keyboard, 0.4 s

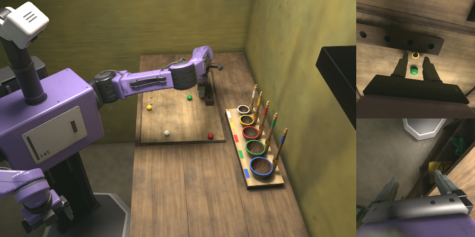R -369 876 443, 0 100 0, 73 0 68, 94. L 109 1003 1209, 0 100 -1, 4 -1 -100, 40. Base. Camera 1058, 0 70 71, 100 0 0

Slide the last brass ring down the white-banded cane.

L> f3
